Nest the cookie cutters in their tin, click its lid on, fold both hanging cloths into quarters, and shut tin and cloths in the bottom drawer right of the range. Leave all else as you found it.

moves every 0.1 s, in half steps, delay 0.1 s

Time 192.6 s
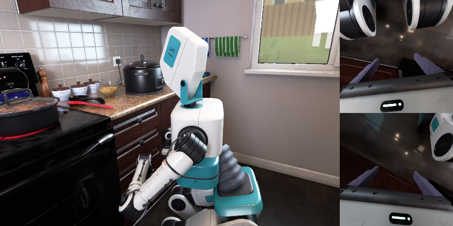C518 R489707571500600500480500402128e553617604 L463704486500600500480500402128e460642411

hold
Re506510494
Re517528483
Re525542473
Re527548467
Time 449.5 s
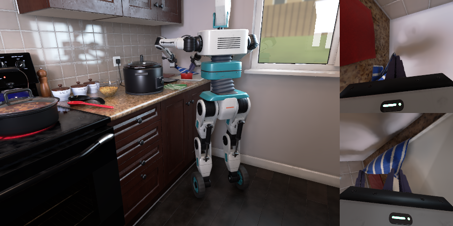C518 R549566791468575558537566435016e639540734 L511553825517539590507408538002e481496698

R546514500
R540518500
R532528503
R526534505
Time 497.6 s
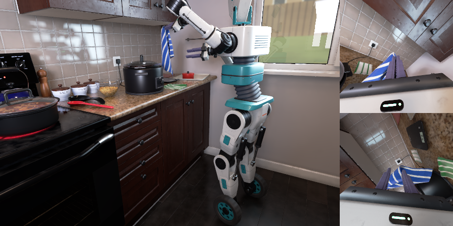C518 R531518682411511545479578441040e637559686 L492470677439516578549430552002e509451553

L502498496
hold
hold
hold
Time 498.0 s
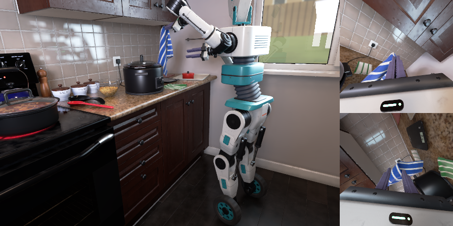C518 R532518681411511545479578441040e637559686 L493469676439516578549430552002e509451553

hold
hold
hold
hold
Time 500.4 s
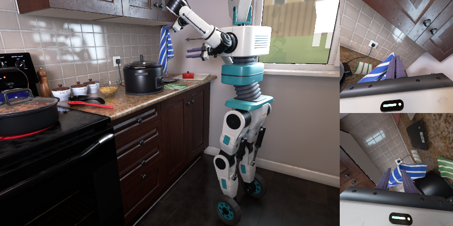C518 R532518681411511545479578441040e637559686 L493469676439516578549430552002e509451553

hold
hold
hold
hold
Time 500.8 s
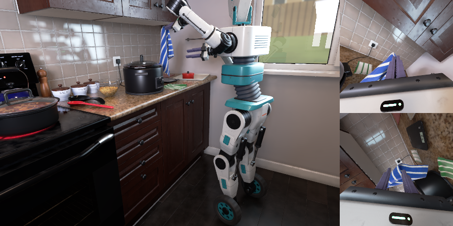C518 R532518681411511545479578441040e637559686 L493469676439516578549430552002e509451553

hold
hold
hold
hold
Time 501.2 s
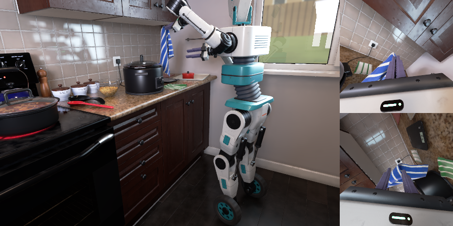C518 R532518681411511545479578441040e637559686 L493469676439516578549430552002e509451553

hold
hold
hold
hold
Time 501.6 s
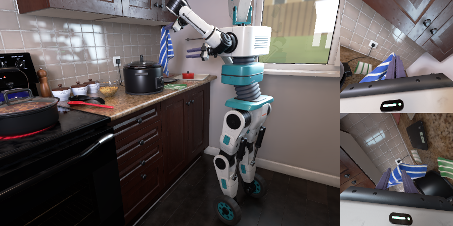C518 R532518681411511545479578441040e637559686 L493469676439516578549430552002e509451553

hold
hold
hold
hold
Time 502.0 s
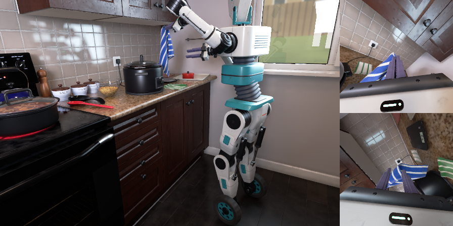C518 R532518681411511545479578441040e637559686 L493469676439516578549430552002e509451553

hold
hold
hold
hold
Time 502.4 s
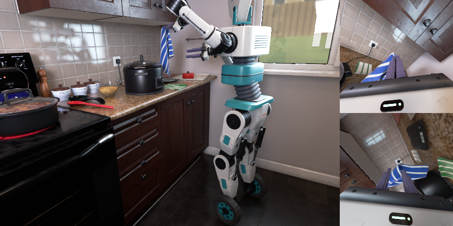C518 R532518681411511545479578441040e637559686 L493469676439516578549430552002e509451553

R498496500502502504500 L502496502502500498500
R498494498506504508500 L504490504506500494500
R496490496508506512500 L504486504510502492500
R494488496509506514500 L506484506512502490500
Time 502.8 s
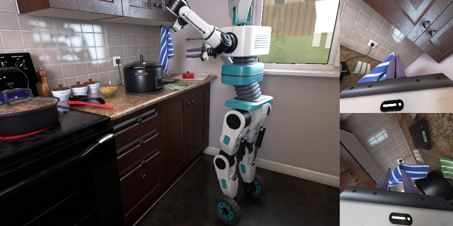C518 R531517681412506547475579444040e638560685 L493468677440515578547427550002e509451553

R494486494511508516500 L506482506514502489500
R494486494511510518500 L508478508516502489500
R494484494511508518500 L508478506516502489500
R494484494511508518500 L506478506516502489500
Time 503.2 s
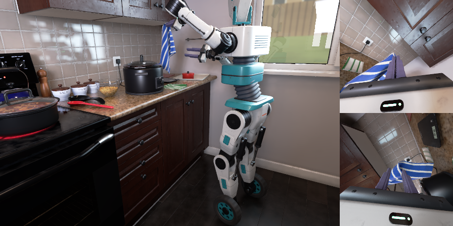C518 R530514680416490553461579453040e638563680 L495464678442511581541418540002e508453553

R494486494511508518500 L506478508516502489500
R496486492511508520500 L508476508516502489500
R496486492511510520500 L508476508516502489500
R496484492513510519500 L508478506516502489500
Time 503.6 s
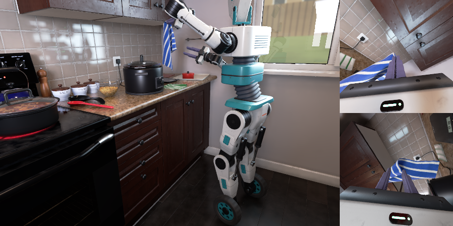C518 R529510678423471557445575464040e636566675 L497458680444505583533410527002e507454554

R494484492513508519500 L506478506516502489500
R496486494511508518500 L506476508518502489500e500500504
R496486492511508518500 L508478508519502487500e500500506
R496486492511508518500 L508478506516502489500
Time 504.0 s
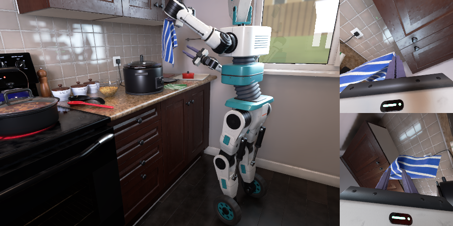C518 R528507676432455558433570475040e633566672 L498453682446499584524404514002e506455556

R496486492511510518500 L506478506516502489500
R496486492511510518500 L506478506516502489500
R498488492511508516500 L506478506514502489500
R498488494509506514500 L508482506512502490500
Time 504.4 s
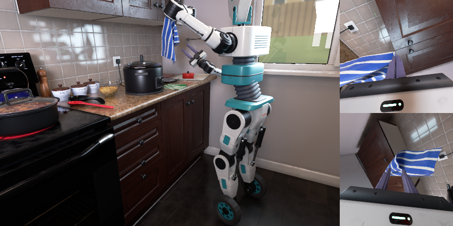C518 R527504674444441558422561486040e628564670 L499448683447494584516401503002e505456558

R498492494506504510500 L506488504510502494500
R500494496504502506500 L504492502506502496500
R500496498 L502496500
L500498500502500498500
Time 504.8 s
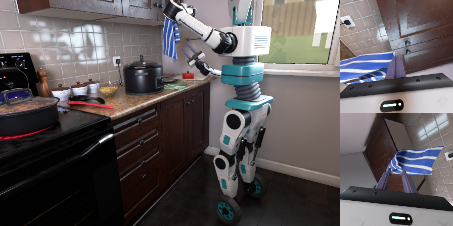C518 R527503673448436557418557490040e626563670 L500446684447492585512401498002e505457558

hold
hold
hold
hold
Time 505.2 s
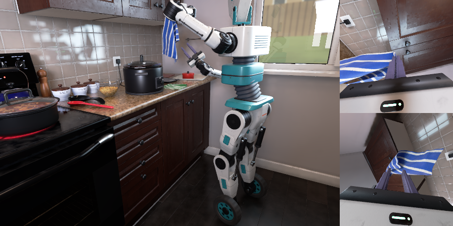C518 R527503673448436557419557490040e626563670 L500446684447491584512401497002e505457559

hold
R498502502
hold
hold
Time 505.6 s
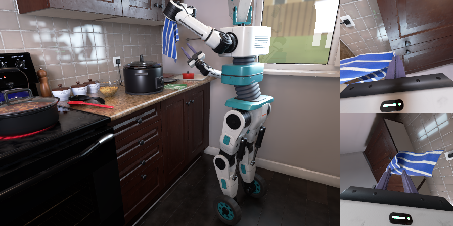C518 R526503674448436557419557490040e626563670 L500446684447491584512401497002e505457559

hold
hold
hold
hold
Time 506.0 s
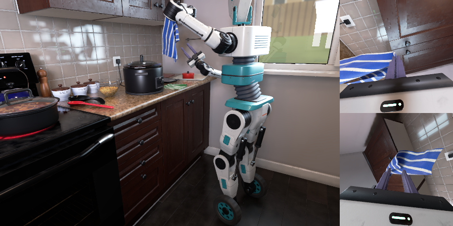C518 R526503674448436557419557490040e626563670 L500446684447491584512401497002e505457559

hold
hold
hold
hold
R498498502502504500496
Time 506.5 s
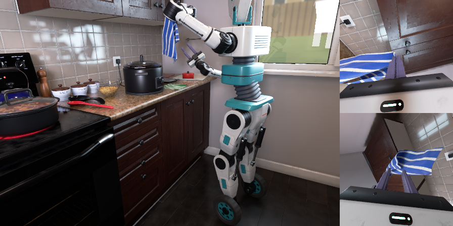C518 R526503674448436557419557490040e626563670 L500446684447491584512401497002e505457559

R494496504502506500500
R490492506500508500500
R488490508500510500500
R486490509502512500500
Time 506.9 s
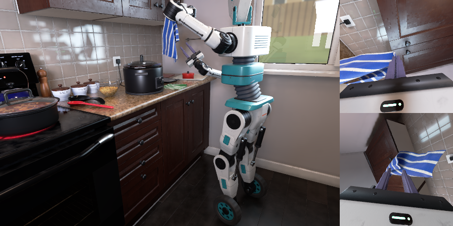C518 R524501675452436559418557495036e622562668 L500446684447491584512401497002e505457559

R484490511502512500500
R484490511502512498500
R484490509502514498500
R482490509500514500500
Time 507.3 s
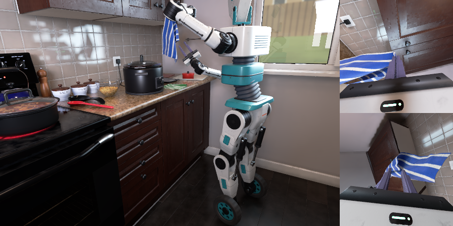C518 R521499677457435562418558504036e617560666 L500446684447491584512401497002e505457559

R482488511500512500500 L500500500
R484488511502510498500
R485488513502510498500
R485482515500508500500
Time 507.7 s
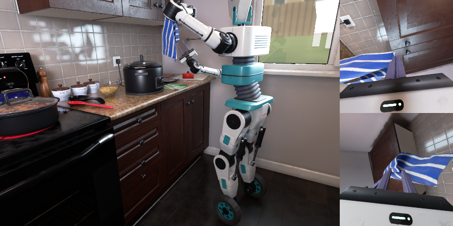C518 R517496680463434565419558513036e610556663 L500446684447491584512401497002e505457559

R485480519500504500500
R485478521
R487478524e487482516
R487478522
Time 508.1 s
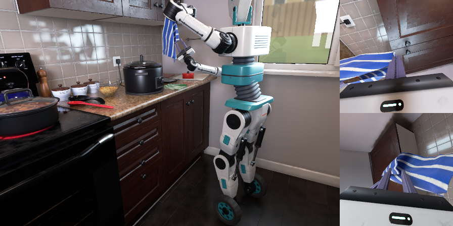C518 R514491685465434566419557515036e607552665 L500446684447491584512401497002e505457559

R489482520
R493486514
R496492510
R498496506
